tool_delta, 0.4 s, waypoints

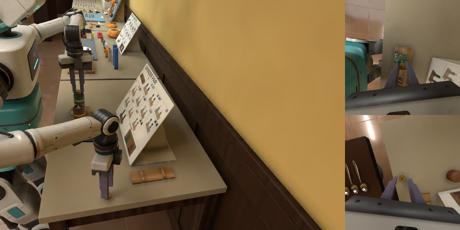R -142 650 586, 0 100 0, 6 0 100, 40. L -377 548 1066, 0 100 0, 83 0 56, 23. Base. Camera 693, 6 51 86, 99 -11 0

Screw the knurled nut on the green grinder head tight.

R500500500 L499500500500499600494 B500500500
